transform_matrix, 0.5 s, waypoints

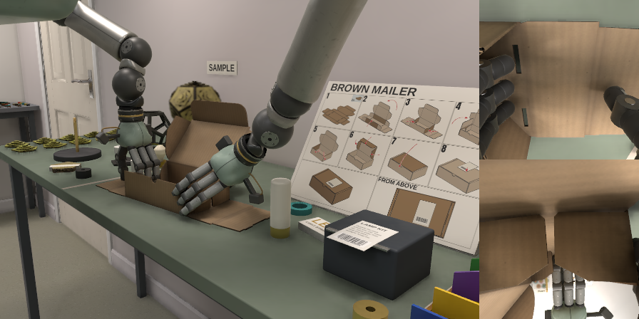R 359 -162 38, 5 74 -67, -100 7 0, 126, tips 0 -81 140, 23 76 146, 0 67 146, -23 66 146. L 373 77 27, 1 0 -100, 15 99 1, 80, tips 0 50 145, 23 -46 147, 0 -48 146, -23 -49 147. Base. Camera -326 -729 322, 80 56 -23, 57 -82 0
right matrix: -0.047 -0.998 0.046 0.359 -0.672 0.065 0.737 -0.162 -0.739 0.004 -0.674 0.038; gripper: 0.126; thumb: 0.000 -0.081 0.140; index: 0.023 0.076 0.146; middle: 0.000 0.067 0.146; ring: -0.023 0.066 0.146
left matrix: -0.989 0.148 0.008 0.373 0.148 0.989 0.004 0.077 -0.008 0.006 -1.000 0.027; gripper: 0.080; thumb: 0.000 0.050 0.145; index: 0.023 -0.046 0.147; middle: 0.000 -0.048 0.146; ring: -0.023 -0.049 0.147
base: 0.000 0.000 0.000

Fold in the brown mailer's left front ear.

right matrix: -0.043 -0.998 0.048 0.359 -0.675 0.065 0.735 -0.161 -0.736 -0.001 -0.677 0.036; gripper: 0.115; thumb: 0.000 -0.070 0.145; index: 0.023 0.076 0.145; middle: 0.000 0.059 0.147; ring: -0.023 0.055 0.148
left matrix: -0.997 0.077 0.005 0.351 0.077 0.997 0.010 0.050 -0.005 0.011 -1.000 0.027; index: 0.023 -0.050 0.147; middle: 0.000 -0.049 0.146; ring: -0.023 -0.048 0.147
